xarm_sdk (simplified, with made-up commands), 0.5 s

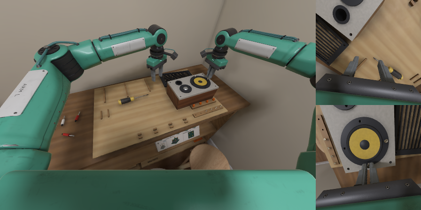R 686 -321 147, -1 0 -100, 93 36 -1, 8. L 650 2 168, 0 0 -100, -78 63 0, 52. Base. Head 0 50. Camera 133 -2 538, 63 0 -77, 0 -100 0
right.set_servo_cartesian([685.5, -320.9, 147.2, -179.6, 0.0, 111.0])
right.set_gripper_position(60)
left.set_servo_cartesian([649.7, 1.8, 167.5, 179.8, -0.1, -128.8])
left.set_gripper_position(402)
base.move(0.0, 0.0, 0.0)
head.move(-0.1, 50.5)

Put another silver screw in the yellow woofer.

right.set_servo_cartesian([685.3, -321.0, 137.9, -179.3, -0.2, 111.2])
right.set_gripper_position(0)
left.set_servo_cartesian([649.9, 1.7, 167.3, 179.8, -0.1, -128.8])
base.move(0.1, 0.1, 0.0)
